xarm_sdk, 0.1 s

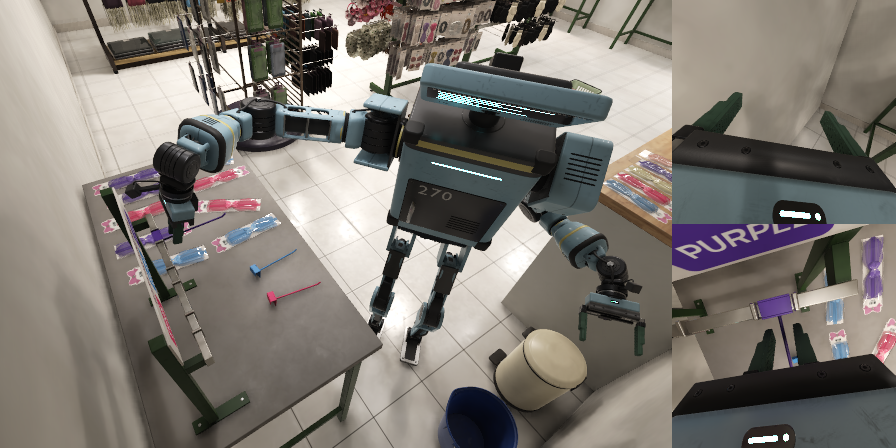R 476 -632 314, 21 -19 -96, -62 -79 2, 26. L 277 482 141, 96 -2 -28, -8 -98 -19, 110. Base. Camera 895 -108 996, -65 -18 -74, -33 94 5
right.set_servo_cartesian([476.4, -632.1, 313.6, 178.9, -16.3, -37.7])
right.set_gripper_position(203)
left.set_servo_cartesian([277.0, 481.6, 141.4, -145.2, -70.2, -37.8])
left.set_gripper_position(850)
base.move(0.0, 0.0, 0.0)

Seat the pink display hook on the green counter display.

right.set_servo_cartesian([476.4, -632.0, 313.9, 178.9, -16.5, -37.8])
right.set_gripper_position(215)
left.set_servo_cartesian([276.9, 481.6, 141.5, -145.2, -70.2, -37.8])
